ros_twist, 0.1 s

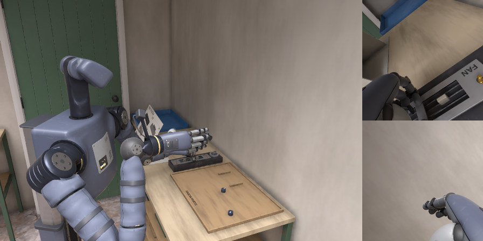R 432 16 508, 21 97 -14, 97 -19 11, 96, tips 15 -12 123, 21 106 124, 4 106 125, -13 107 122, -28 104 102. L 353 688 35, 5 3 -100, 53 -85 0, 13, tips 17 -27 105, 17 -67 106, 6 -43 72, -10 -40 63, -21 -40 57. Base. Camera 555 -851 871, -16 92 -35, 98 17 0

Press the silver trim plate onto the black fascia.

right_twist: {linear: {x: 0.000, y: 0.000, z: 0.000}, angular: {x: 0.00, y: 0.00, z: 0.00}}
right_gripper: {position: 0.096}
right_thumb: {thumb_x: 0.000, thumb_y: 0.000, thumb_z: 0.000}
right_index: {index_x: 0.000, index_y: 0.000, index_z: 0.000}
right_middle: {middle_x: 0.000, middle_y: 0.000, middle_z: 0.000}
right_ring: {ring_x: 0.000, ring_y: 0.000, ring_z: 0.000}
right_little: {little_x: 0.000, little_y: 0.000, little_z: 0.000}
left_twist: {linear: {x: 0.003, y: -0.009, z: 0.118}, angular: {x: 0.00, y: 0.00, z: 0.00}}
left_gripper: {position: 0.010}
left_thumb: {thumb_x: 0.000, thumb_y: 0.010, thumb_z: -0.002}
left_index: {index_x: 0.000, index_y: 0.000, index_z: 0.000}
left_middle: {middle_x: 0.010, middle_y: 0.000, middle_z: -0.014}
left_ring: {ring_x: 0.000, ring_y: 0.000, ring_z: -0.013}
left_little: {little_x: -0.004, little_y: -0.001, little_z: -0.013}
cmd_vel: {linear: {x: 0.000, y: 0.000}, angular: {z: 0.00}}
